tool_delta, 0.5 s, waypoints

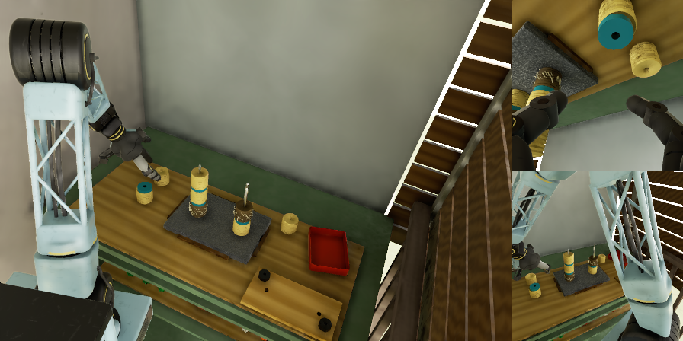R -255 879 1034, 48 85 23, -43 0 90, 71, tips 0 -49 176, 30 123 159, 0 46 178, -30 123 158. Camera 1062, 8 64 77, 99 -12 0

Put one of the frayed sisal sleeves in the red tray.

R368387492515500523500t500500500i500503497m500500500r500501499
